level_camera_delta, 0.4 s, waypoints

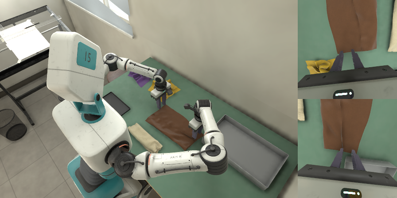R 202 979 556, 0 100 0, 74 0 68, 34. L 9 979 778, 0 100 0, -73 0 -68, 33. Base. Camera 1025, -6 76 65, 100 7 0

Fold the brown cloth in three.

R513489512500503499503 L516488514500500500504 B500500500
